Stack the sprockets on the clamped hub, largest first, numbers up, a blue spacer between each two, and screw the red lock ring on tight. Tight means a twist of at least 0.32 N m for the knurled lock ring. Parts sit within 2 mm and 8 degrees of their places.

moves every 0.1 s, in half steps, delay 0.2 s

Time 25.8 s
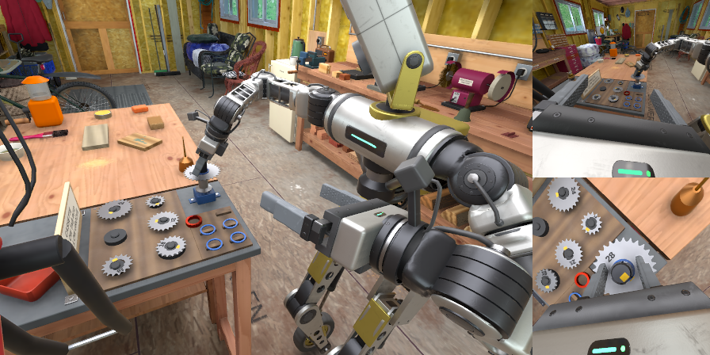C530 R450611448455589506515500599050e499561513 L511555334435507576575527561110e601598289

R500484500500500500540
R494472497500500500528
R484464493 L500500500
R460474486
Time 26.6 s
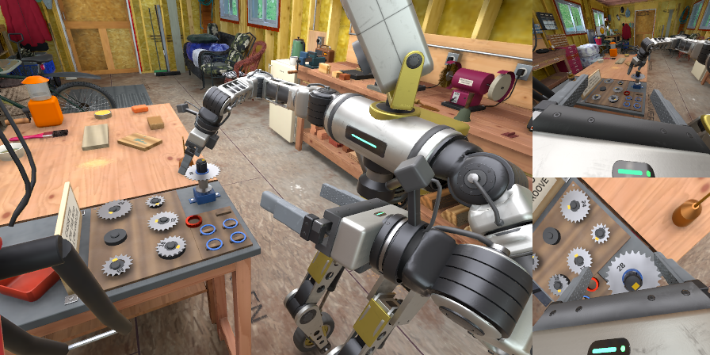C530 R442605445456589507515500599109e493560508 L511555334435507576574527561110e601598289

R387544458502522508500
R387546458502520508500
R390550458502520508500
R398550461502520508500
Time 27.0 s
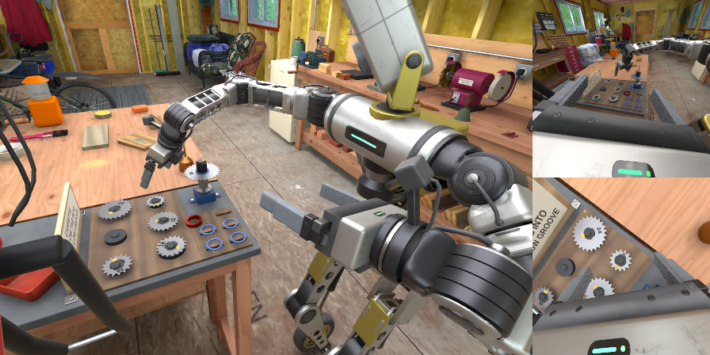C530 R418612437454587514528499596109e479562492 L511555334435507576574527561110e601598289

R410546466502518508500e471522399
R431538474501514506500e483518416
R455528484500508504500e489512440
R475516491499504503500
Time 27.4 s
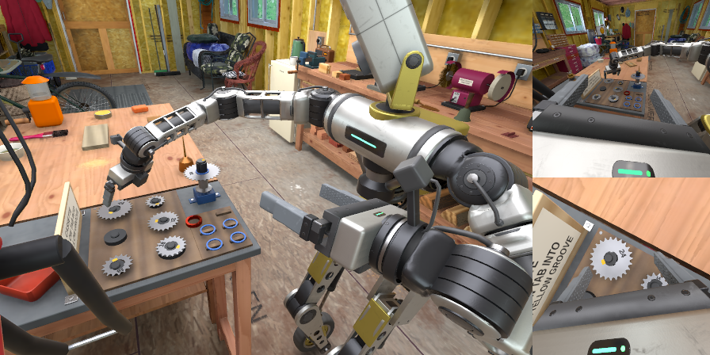C530 R398621429453585522541499591109e470566470 L511555334435507576574527561110e601598289

hold
R497502499
R500502500501500502500
hold
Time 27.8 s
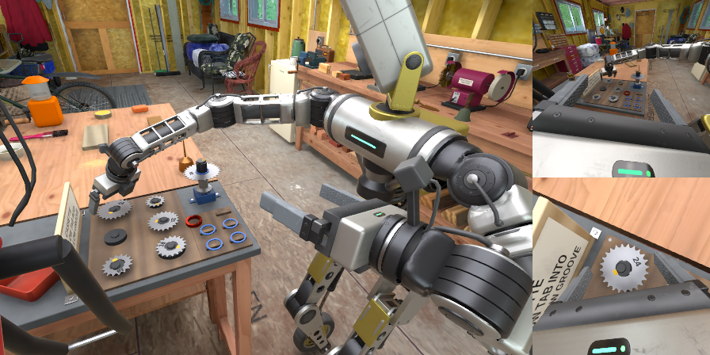C530 R389626426452584525546500589109e468568461 L511555334435507576575527561110e601598289

hold
R499508503
R499518503
R498524501
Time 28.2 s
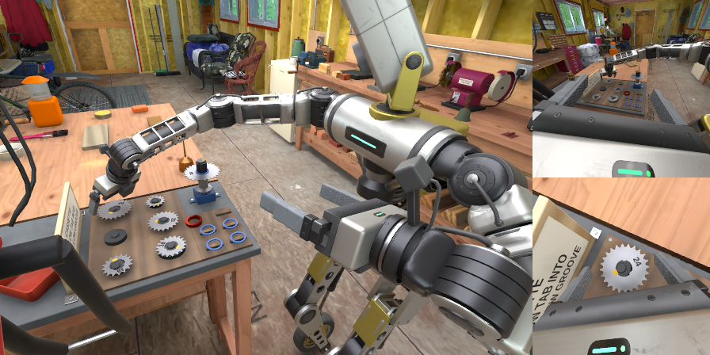C530 R389626426452584525546500589109e468568461 L511555334435507576575527561110e601598289

R500524500
R500516500
R498508501
hold
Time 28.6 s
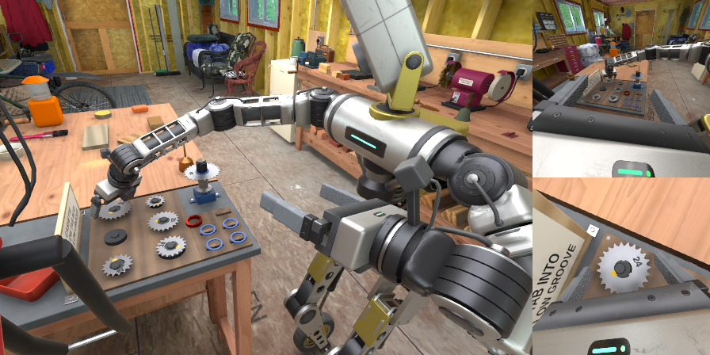C530 R389631426452584525546500589109e469570460 L511555334435507576575527561110e601598289

R500502500500500500478
hold
hold
hold
